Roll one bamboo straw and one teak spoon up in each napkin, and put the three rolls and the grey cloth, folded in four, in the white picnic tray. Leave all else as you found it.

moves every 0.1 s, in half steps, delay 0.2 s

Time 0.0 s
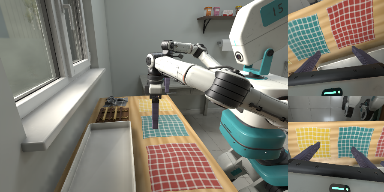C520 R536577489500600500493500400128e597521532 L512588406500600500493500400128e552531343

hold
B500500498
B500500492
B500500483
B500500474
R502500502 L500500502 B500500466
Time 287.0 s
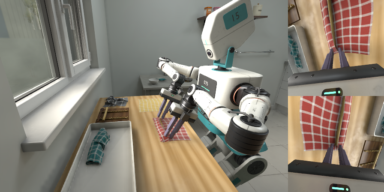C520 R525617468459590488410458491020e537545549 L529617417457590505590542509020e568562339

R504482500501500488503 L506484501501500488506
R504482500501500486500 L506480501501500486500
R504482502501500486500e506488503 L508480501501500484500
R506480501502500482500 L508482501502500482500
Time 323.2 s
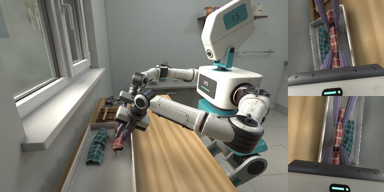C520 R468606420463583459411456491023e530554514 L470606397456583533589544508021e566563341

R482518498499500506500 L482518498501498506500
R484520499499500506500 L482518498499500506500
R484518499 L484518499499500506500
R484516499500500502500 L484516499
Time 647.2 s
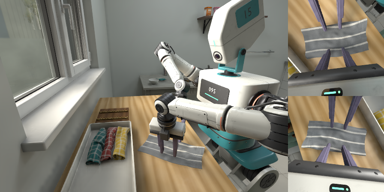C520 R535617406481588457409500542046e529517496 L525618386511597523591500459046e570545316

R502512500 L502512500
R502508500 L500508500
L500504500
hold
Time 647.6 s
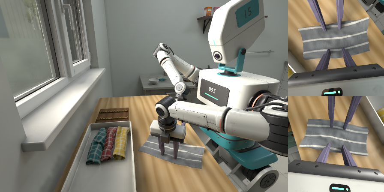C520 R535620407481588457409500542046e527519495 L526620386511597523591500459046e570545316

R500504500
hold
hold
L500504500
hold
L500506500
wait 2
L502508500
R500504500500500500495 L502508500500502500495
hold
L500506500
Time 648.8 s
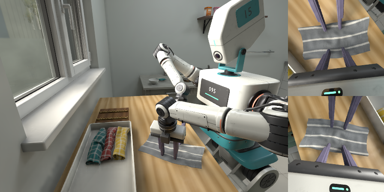C520 R535620407480588457409500542046e527519494 L526621386511597523591500459046e570545316

hold
L500508500
R500506500 L502508500
R500506500502500500495 L502508500500500500495
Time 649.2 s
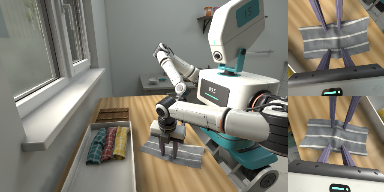C520 R535620406480588457409500542041e527519495 L526621386511597523591500458041e570545316

hold
R498504500500500498495 L500508500500500498495
hold
R498506500502500500496 L500508500500500500496
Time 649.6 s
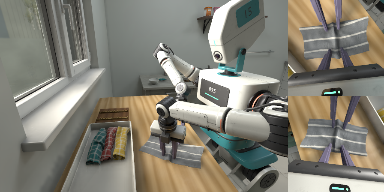C520 R535620406480588457409500542036e527519494 L526621386510597523591500458036e570545316

hold
R500504500500500500495 L502510500500500498494
hold
R500504500500500498495 L502508500500500500496
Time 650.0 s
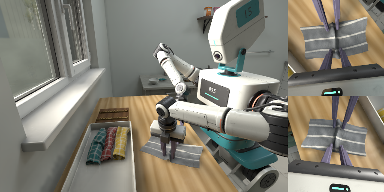C520 R535620406480588457409500541028e527519494 L526621386510597523591500458028e570545316

R500506500
R498506500502500500495 L502510500500500498494
hold
R500504500500500500495 L500508500500500498496
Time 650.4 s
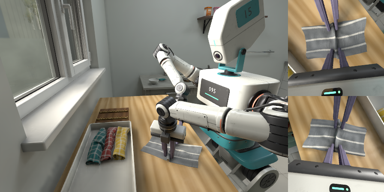C520 R535620406481588457409500541018e527520495 L526621386510597523591501458019e570545316

hold
R498506500500500498497 L502510500500500500496
hold
R498506502502502500496
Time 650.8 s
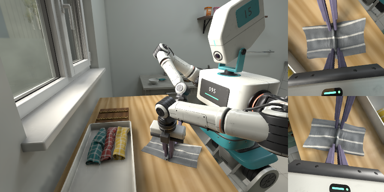C520 R535620406480588457409500541010e527519494 L526621386511597523591500458011e570545316

L502508498
R500506500 L502508498500500498496
hold
L502508500500500498497
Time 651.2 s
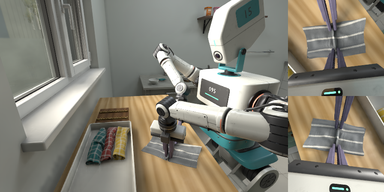C520 R535620406480588457409500542009e527519494 L526621386510597523591501458009e570545316

L502510500500500498497
L502510500500500500497
hold
hold
R500504502 L502508500500500498510
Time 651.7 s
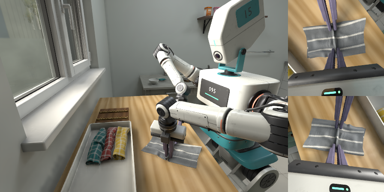C520 R535620406480588457409500542009e527519494 L526621386510597524591501459008e570545316

R500502502500500498510 L502506500500500498507
R500502500500500500506
R498500500500500500500 L502504500
hold
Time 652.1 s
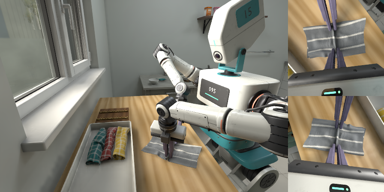C520 R535620406480588457409500542008e527519494 L526621386510597524591501459017e570545316

R498500500
R500498500 L500502500
hold
R500496500 L500498500
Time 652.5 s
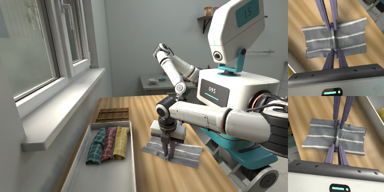C520 R535620406480588457409500542015e527519495 L526621386510597524591500459015e570545316

R500494500500500500503 L500496500500500500503
R500494500 L500494500
R500494500500500500508 L502494500500500500507
R502496498 L502496500
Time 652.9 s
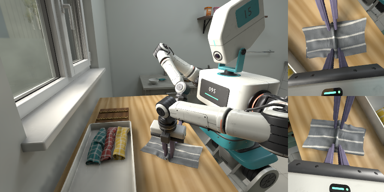C520 R535619406480588457409500542015e528519495 L526620386510597524591500459015e570545316

R504500498500500500513 L502498498500500500507
R504502498 L504500498
R506500499500500500503 L506500499500500500503
R504500496 L504500498
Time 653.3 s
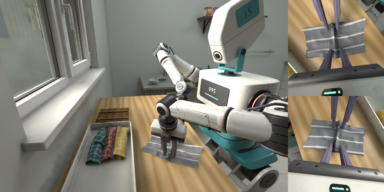C520 R536618406480588457409500542029e528518495 L527619386511597524591500459029e571545315

L502500498
R502502498 L502502498
R502504500 L500504500
R500506500 L500506500
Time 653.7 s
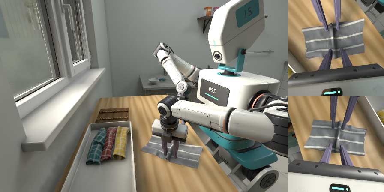C520 R536618406480588457409500542032e528518494 L528619385510597524591500459032e571545315

R500508500 L500508500
R500508500 L500508500
L500506500
R500502500
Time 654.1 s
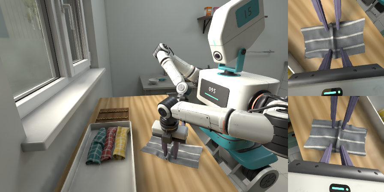C520 R537620406480588457409500542032e527519493 L528621385510597524591500459032e571545315

R500502500
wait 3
L500506500
R498502500500500500496 L500508500500500500495
R498504500
hold
hold
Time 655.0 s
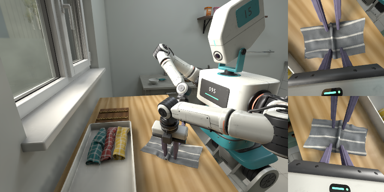C520 R537620406480588457409500542032e527520493 L528621385510597524591501459032e571546315

R500504500502500498496 L502510500500500498496
hold
R500504498500500500500 L502508500
hold
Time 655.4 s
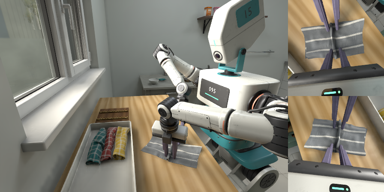C520 R537620406480588457409500542024e527520493 L527621385510597524591500459024e571546315

R500504500500500500495 L502508500500502500495
hold
hold
hold
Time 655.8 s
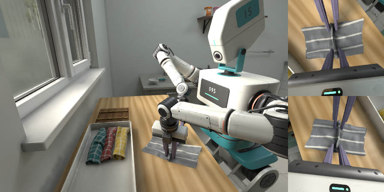C520 R537620406480588457409500542020e527520493 L528621385510597524591501458020e571546315

R500504500500500500496 L500508500500500498496
hold
R500506500502500498495 L502508500500500500495
hold
R500504500500500500497 L502508498500500498497
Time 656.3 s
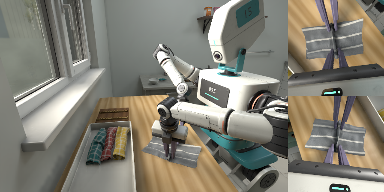C520 R537620406480588457409500542016e527520493 L527621385511597524591500458016e571546315

hold
R500506498500500498497 L500510500498500498497
hold
R500506500500500500497 L502508498500498500497
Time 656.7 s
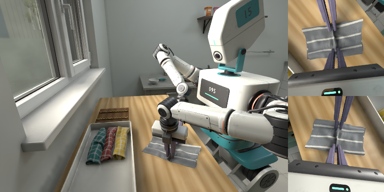C520 R537620406480588457409500542009e527520493 L528621385511597524591501458010e571546315

hold
L502510498500500498497
R500504500502500498500
hold
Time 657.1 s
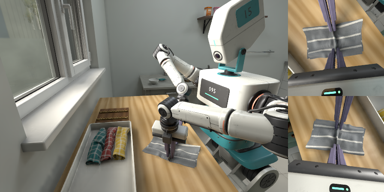C520 R536620405480588457409500542003e527520493 L528621386510597524591501459008e571546315

R500506500
hold
L502508498500500500497
hold
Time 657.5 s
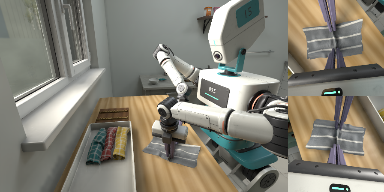C520 R536620405480588457409500542003e527520493 L527621386510597524591500458007e571546315

hold
L500508498498500498505
L500506498498500498506
L502504498
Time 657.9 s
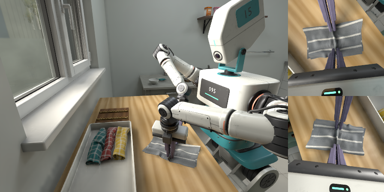C520 R536620405480588457409500542003e527520493 L528621386510597524591501459007e571546315

L502502498
hold
L500500500
hold
L500500500
L500498500500500500503
L500498500500500500505
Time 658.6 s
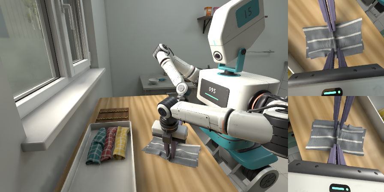C520 R536620405480588457409500542003e527520493 L528621385511597523591500459013e571546315

L502498498
L502498498500500500503
hold
L502500500
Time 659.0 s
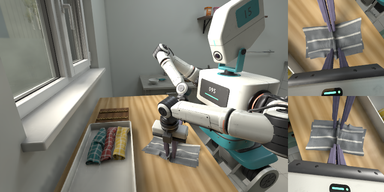C520 R536620405480588457409500542003e527520493 L528620385511597523591500459021e571545315

L502502498
hold
L500504500
L500506500
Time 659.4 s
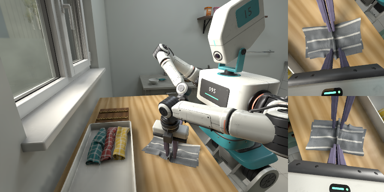C520 R536620405480588457409500542003e527520493 L528620385511597523591500459021e572545315

L500506500
L500504500
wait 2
L502502500
L502500502
L502498504
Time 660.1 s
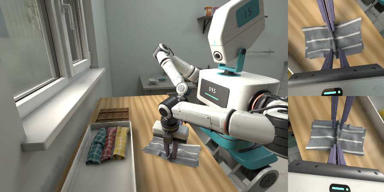C520 R536620405480588457409500542003e527520493 L528621385511597523591500459021e572546314

L502498504
L502500504
L501502506
L501504506
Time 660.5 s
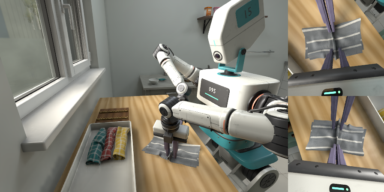C520 R536620405480588457409500542003e527520493 L529620386511597523591500459021e572546315

L501506506
hold
hold
hold
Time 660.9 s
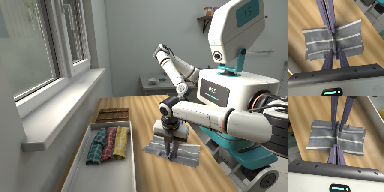C520 R536620405480588457409500542003e527520493 L529621387511597523591500459021e571546315

hold
L500506500
hold
L500508502
L500508502502500500497
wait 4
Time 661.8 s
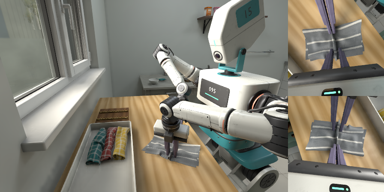C520 R536620405480588457409500542003e527520493 L529621387510597524591501459021e571546315

hold
L502508500500500498496
hold
hold
hold
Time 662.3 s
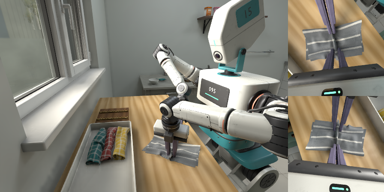C520 R536620405480588457409500542003e527520493 L529621387510597524591501459015e571546315

L502508498500500500496
hold
hold
hold
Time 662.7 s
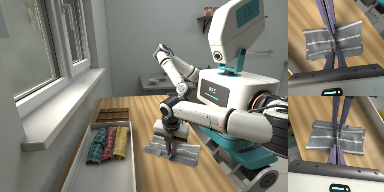C520 R536620405480588457409500542003e527520493 L529621387510597524591501459011e571546315

L500508500500502498497
hold
hold
L502510498
L502510498500498498497
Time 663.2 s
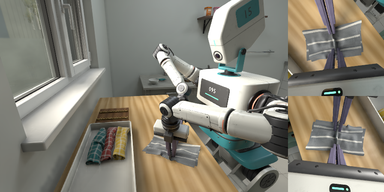C520 R536620405480588457409500542003e527520493 L529621387510597524591501458009e571546315

hold
L500508498498500498497
hold
L502510498500500500497
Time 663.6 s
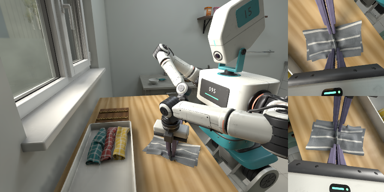C520 R536620405480588457409500542003e527520493 L529621387510597524591501459004e571546315

L502510498500500500500
hold
L502508498
hold
hold
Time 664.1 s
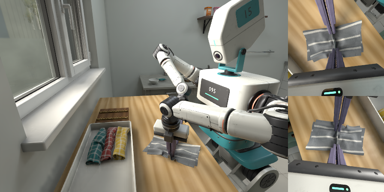C520 R536620405480588457409500542003e527520493 L529621387510597524591501458003e571546315

R500502500 L502506498
R500500500 L502502498
R500496498 L502498500
R500492498 L500494500
R500490500 L500490500
R498488500 L500490500
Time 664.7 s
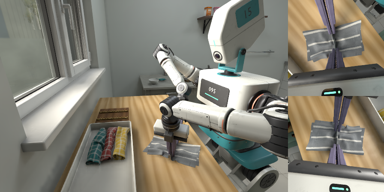C520 R537620405480588458409500542003e527520493 L529620387511597523591500458003e571546315

R500486500 L500488500
R500486500 L500486500
R500484500 L500482500
R500480498 L500480500
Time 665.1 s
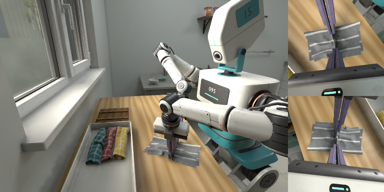C520 R537617405480588458409500542003e528518494 L529618387511597523591500458003e571545315

R500478500 L500480500
R500478500 L500478500
R500478500e511488511 L500476500
R500476500e513488511 L500476500
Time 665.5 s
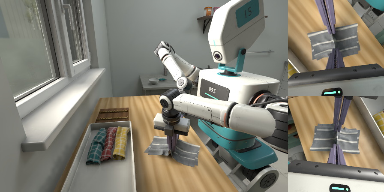C520 R537612405480588458409500542003e529516496 L530613387511597523591500458003e572543315

R500474500e511490513 L500474500
R498474500e509490511 L500474500
R498474500 L500474500
R500474500 L500472500
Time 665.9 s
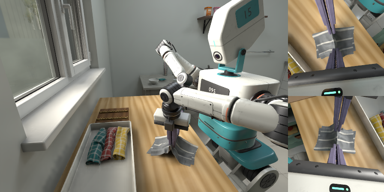C520 R537607405480588457409500542003e532514499 L529607387511597524591500458003e572541316

R500472500 L500472500
R500472498 L500474500
R500474500 L500474500
R500476500 L500474500
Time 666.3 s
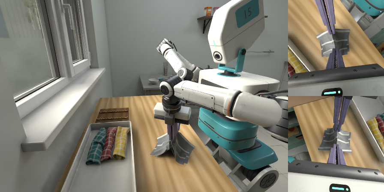C520 R537600405480588457409500542003e534512501 L529601387511597523591500458003e573539316

R500474500 L500474500
R498474500 L500474500e503482506
R498474498500498500500 L500474500
R498474498 L498474500
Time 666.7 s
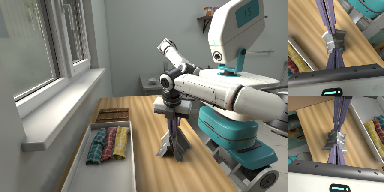C520 R536595405480588458409500542003e535512503 L529596387511597524591500458003e573537317

R498472498 L496474498500498500500
R498474498500498500500 L498474498
R498478498 L498476498
R494480497500498500500e506494505 L496480496500498500500
